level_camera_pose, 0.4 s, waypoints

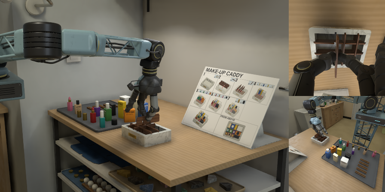R 6 435 1529, -7 99 10, -57 -12 81, 0, tips 0 -12 175, 30 101 174, 0 9 177, -30 95 176. Camera 544, 0 22 97, 100 1 0
R501609632493599510443488581000t500500500i500500500m500500500r500500500

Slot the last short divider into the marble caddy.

R502610632494599509443489582000t500511495i500506497m500483491
